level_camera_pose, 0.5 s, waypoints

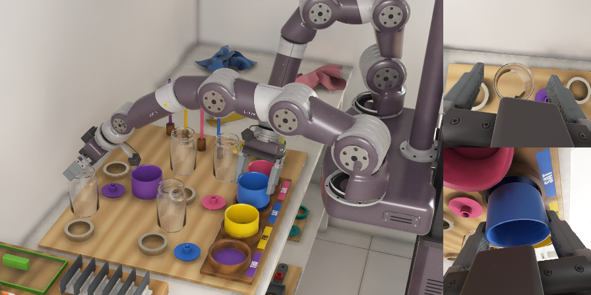R 110 1109 1579, -22 90 -37, 86 0 -51, 85. L -336 1051 1573, -59 76 26, 40 0 92, 94. Base. Camera 1211, 1 53 85, 100 -2 0
R527777645478590463586500449085 L416763643441576526540500592094 B500500500

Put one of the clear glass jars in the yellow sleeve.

R527785645478590463586501449078 L416777643441576526540500592094
